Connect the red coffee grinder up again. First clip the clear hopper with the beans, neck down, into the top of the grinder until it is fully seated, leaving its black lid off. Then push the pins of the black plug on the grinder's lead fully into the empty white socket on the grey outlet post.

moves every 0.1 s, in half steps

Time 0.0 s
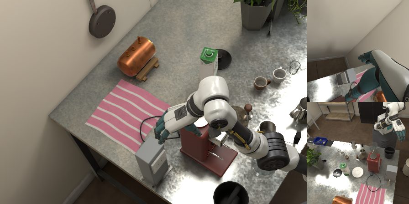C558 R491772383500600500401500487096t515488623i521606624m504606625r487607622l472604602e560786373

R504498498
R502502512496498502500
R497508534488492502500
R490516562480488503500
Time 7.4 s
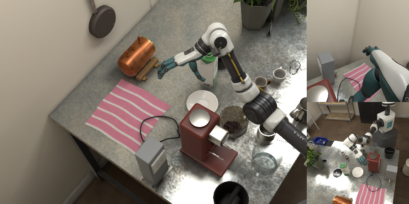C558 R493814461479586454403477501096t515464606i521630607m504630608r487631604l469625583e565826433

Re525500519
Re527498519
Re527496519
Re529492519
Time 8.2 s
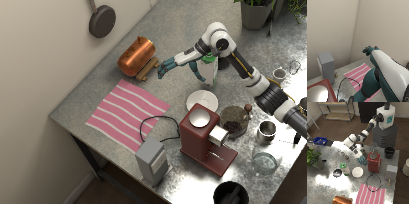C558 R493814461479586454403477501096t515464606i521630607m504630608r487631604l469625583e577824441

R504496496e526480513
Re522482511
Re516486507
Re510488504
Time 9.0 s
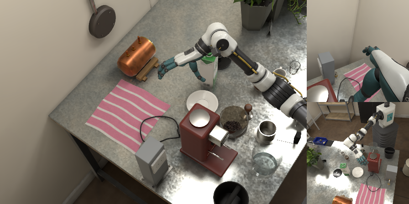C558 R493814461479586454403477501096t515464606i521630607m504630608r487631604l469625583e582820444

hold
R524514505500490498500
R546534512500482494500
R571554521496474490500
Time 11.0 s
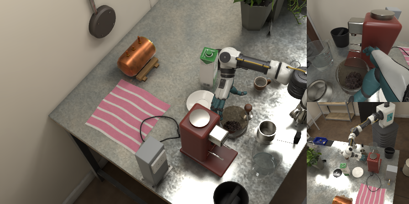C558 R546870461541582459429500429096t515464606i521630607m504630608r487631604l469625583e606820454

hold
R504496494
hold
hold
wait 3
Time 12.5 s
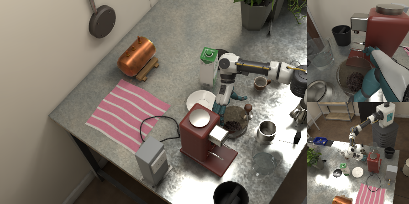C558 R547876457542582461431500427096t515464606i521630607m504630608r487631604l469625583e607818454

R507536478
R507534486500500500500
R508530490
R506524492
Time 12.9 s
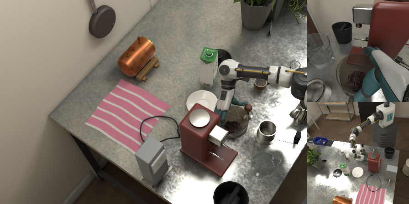C558 R548883455542582461431500427096t515464606i521630607m504630608r487631604l469625583e608822454

R506514494
hold
hold
hold
Rt500505505i500495504m500495504r500495505l501496505
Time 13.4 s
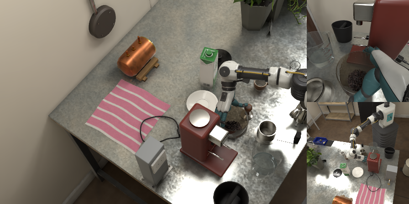C558 R548885454542582461431500427096t515464606i521630607m504630608r487630604l469625583e608823454

hold
Ri500496504m500495504l501497504
Rt501498498i500501499m500496504r500495504l501497503
Rm500496504r500495504l501497503
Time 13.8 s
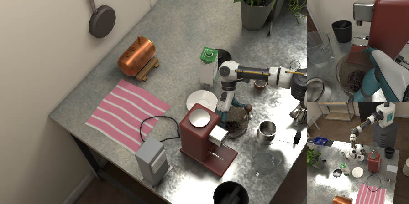C558 R548885455542582461431500427096t515466609i522628609m504624614r487624610l471620589e608823454

Rm500496504r500495504l501496504
Rm500495504r500495504
Rm500494504r500495504l501497503
Rt500507505i500497502m500498500r500499500l500499501
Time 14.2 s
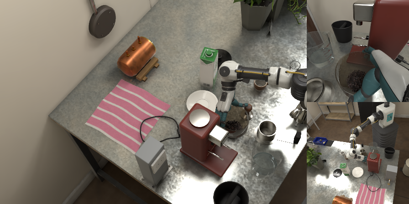C558 R548885454542582461431500427096t516464607i521628608m504620618r488618615l472617593e608823454

Rt500521513i499489506m500494501r500501499
Rt501536517i499482508m500490501
Rt501538515i499481508m500485503r500499500
R502498494t500536512i499480509m500481504r500498502l500498502
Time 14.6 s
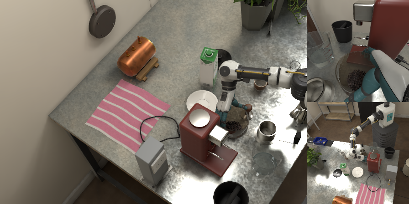C558 R548884455542582461431500427096t516478617i521623611m504621617r487620614l471617593e608823454

Rt501535510i499478509m500478505r500496503l500497503
Rt500533509r500493503
Ri499478509r501490504
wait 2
Rt499529507i499477508m500478504
hold
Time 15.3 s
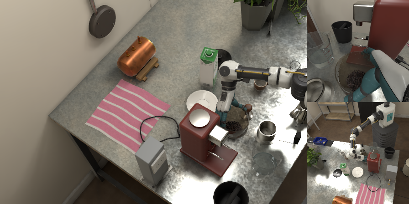C558 R548884454541582460431500427096t517483619i522621612m504619618r487617616l471614596e608823454

hold
R498476504502504498500t498526507i499478508m500478504r501491503
R489450516502510498500
R473424533502522498500
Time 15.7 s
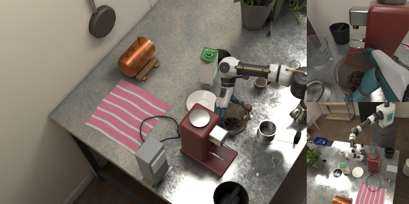C558 R546879457540582459428501431096t516482619i522619613m504617619r487615616l471614596e608821454

R460414544502532498500
R454408552502538496500
R454408550502540498500
R456404542502540498500i499479508
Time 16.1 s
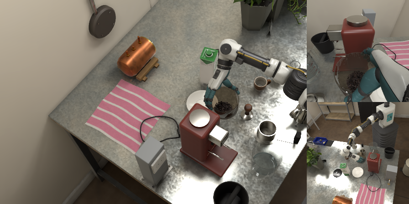C558 R536861468529582451412502452096t516482619i522619614m504617619r487614617l471614596e603821453

R463398535502538498500
R465390525504536500500
R469388513504532500500i499478507m501479503r502492503
R474386501504528502500
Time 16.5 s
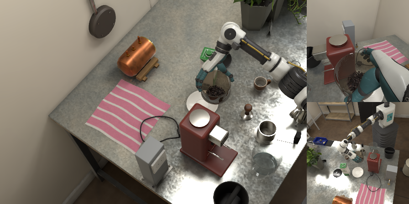C558 R527840473517583447403504475096t516481619i522618614m504616619r487614617l471614596e599817452

R476386489502526502500
R479388475502522502500t498527507r501495502
R478390461500518504500
R476400443500514504500
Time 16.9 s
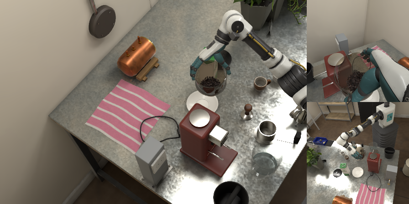C558 R522818468507584446401502489096t516481619i522618615m504616620r487614617l471614596e597813452

R475414425498510502500
R474438409498504502500
R470460399496498502500
R468484397496494502500t499528507m501479503r502495502
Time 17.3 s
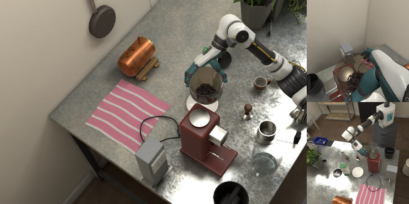C558 R516807450506583444400501491096t516481619i522618615m504616620r487614617l471614596e596813452

R466498401496494502500
R471506419498494502500
R480506441498496500500i498479506m500479503r501497501
R491504468
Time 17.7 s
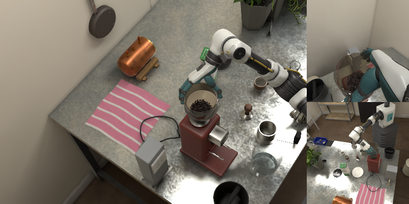C558 R511808435508582443401501488096t516481619i522617615m504615620r488613618l471614596e593817450

hold
R502496496500498502500
R504494498
hold
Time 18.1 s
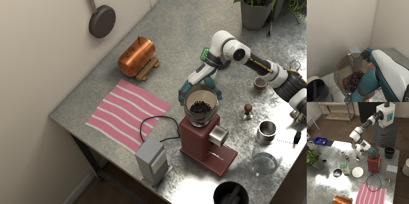C558 R511809435508582443401500487096t516481619i521617615m504615620r487613618l471614596e593818450

hold
hold
hold
R500496498
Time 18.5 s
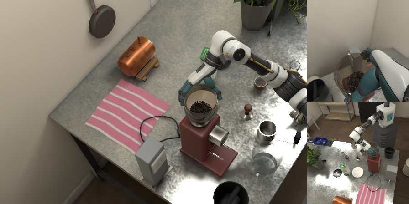C558 R511809435508582443401500487096t516481619i521617615m504615620r487613618l471614596e593818450

hold
hold
R502498498
hold
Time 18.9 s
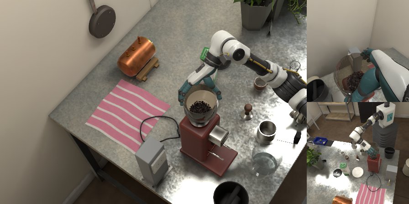C558 R510809435508582443401500487096t516481619i521617615m504615620r487613618l471614596e593818450

hold
R498504496498500500500
R494512494
R494516494
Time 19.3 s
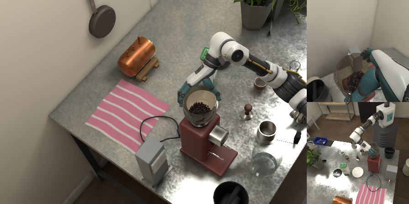C558 R509811435508581442401500487096t516481619i521617615m504615620r487613618l471614596e593819450

R498514496
R502510498
R504510498500502500500
R502514496
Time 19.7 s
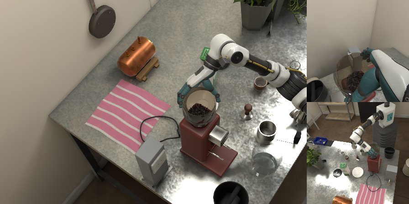C558 R509813435506581442401498488096t516481619i522617615m505615620r488613617l471614596e596818451

R502518496
R500522494
R498526494t502539508i498484506m499487502r499502499
R498530492
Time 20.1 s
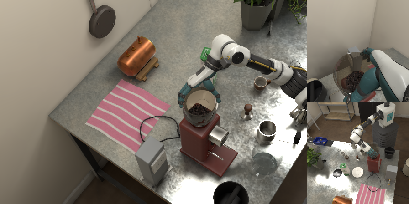C558 R510813436505582442401497488096t518482619i523619614m505617620r488615617l471614596e599816452

R496532494
R494534490t501537507r500496501
R490534488
Rt499535506m498483503r500493502
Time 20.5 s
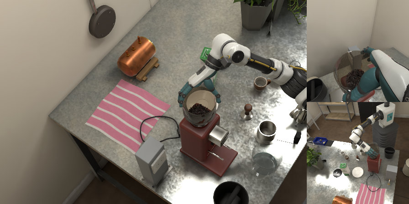C558 R511814436506582443401498486096t521486621i525623612m507620618r487616616l471614596e599816452

hold
R489524486
R489514486
R488508488r501495502
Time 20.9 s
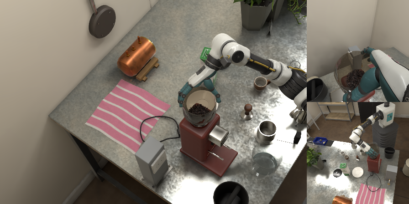C558 R511813436507582443401499486096t520486620i523623612m506620618r486616616l471614596e597817452

R490502488
R490496488
R490492490
R492492492
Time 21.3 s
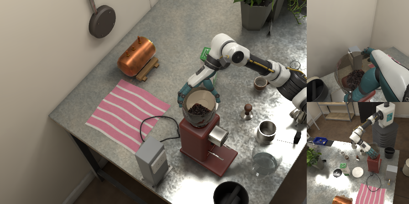C558 R510813435507581442401500487096t517486620i522622612m505620618r486616616l471614596e596818451

hold
Rt503535506i499480508r502494502
R496494496
hold
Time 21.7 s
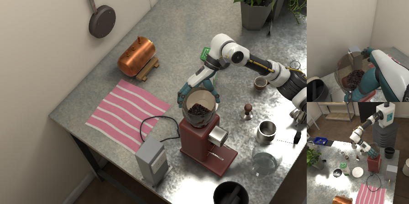C558 R510813435507581442401500487096t517486621i522622612m505620618r486616616l471614596e596818451

R496496494t501517505i499490505m500492502r501497501
R496500494t499500500i499500500m499500500r500501500
R496502494t502498498i500502498m500502498r500502498l500502498
Rt501497498i500503497m500504496r500505497l500504496
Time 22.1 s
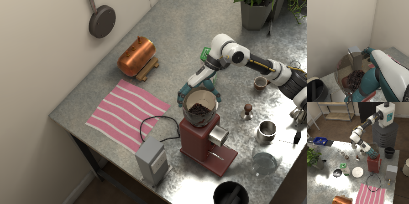C558 R510813435507581442401499487096t516481618i522623611m504621617r485617615l471614595e597817452

R494490498t503492496i500504497m500508492r501512491l498510490
R496472510t497485489i500505497m500510491r501510492l498509491
R493464528500498500500t496487489i499504498m500507494r502509492
R492466550502496502500t498490492l499504495
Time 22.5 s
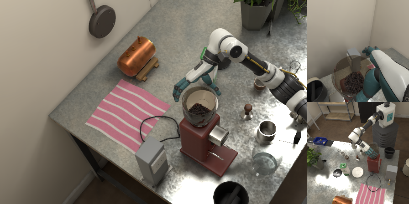C558 R508808439507581442401499487096t507473613i522629608m504630608r487629606l470623586e590819448

R490498560502494506500t506489492i499501499
R488544562504492508500r500501499
R486582559508490512500
R484596553511490514500
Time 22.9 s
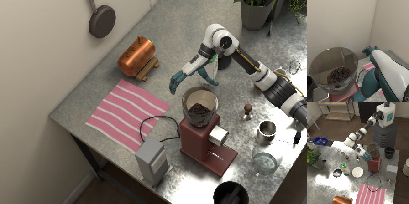C558 R505818452505583445402493481096t515464606i521629607m504631608r487630604l469624585e583819445

R482602543515490517500
R477602529517488517500
R473604517519484517500
R468606505523482517500
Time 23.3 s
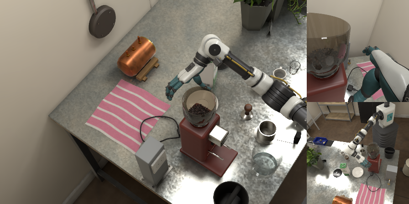C558 R499840459500589455406484470096t515464606i521629607m504631608r487631604l469624585e583824444

R468606497525480517500
R468606491525480517500
R472606487525480517500
R476608487525482519500
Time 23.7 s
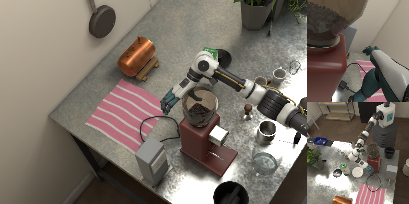C558 R492863458494595470413480454096t515464606i521629607m504631608r487631604l469624585e579832439

R480600487525484521500
R483592485521486521500
R487574483517488517500
R491556484514492513500
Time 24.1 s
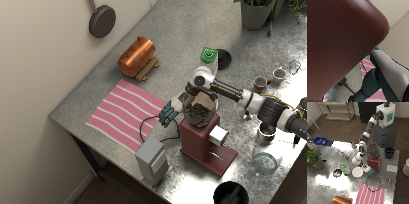C558 R488881456484597482421476443096t515464606i521629607m504631608r487631604l469624585e579839435

R495534486510494508500
R498512490
R502498496502500502500
hold
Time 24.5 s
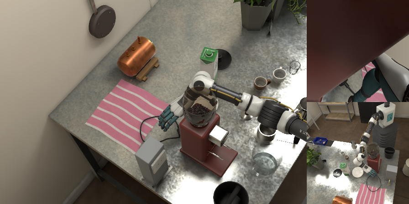C558 R487885455481597485423476441096t515464606i521629607m504631608r487631604l469624585e579842434

hold
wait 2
R504494496
R506494496
hold
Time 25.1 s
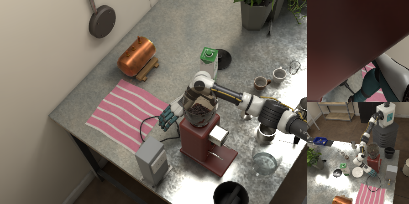C558 R487885455481597485423476441096t515464606i521629607m504631608r487631604l469624585e580842435

hold
hold
hold
Rt500502502i501498503m500499501r500499501
Rt500508508i502490509m501493506r499482507l500496505
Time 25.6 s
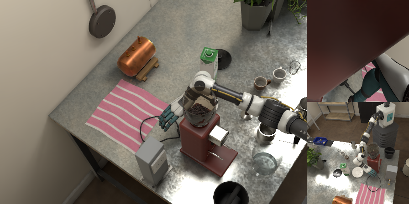C558 R487885455481597485423476441096t515464607i521629608m504630609r487630605l469624585e580842435

Rt501516513i502482514m501485512r500435504l504460520
Rt501520514i502481514m502481514r502417477l508425506
Rt500517510m501482512r503432454l509423472
Rt500510505i501492504m501488506r502470459l505454457
